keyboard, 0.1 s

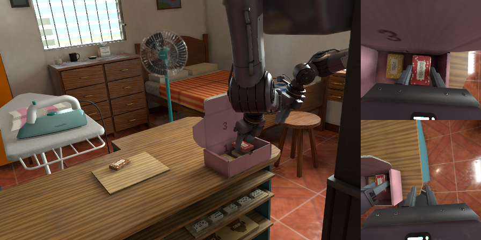R 369 441 1096, -33 93 19, 82 18 54, 24. L 203 499 1017, -20 93 31, 84 0 55, 48. Base. Camera 553, -3 35 94, 100 9 0

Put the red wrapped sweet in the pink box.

L> f5 x2
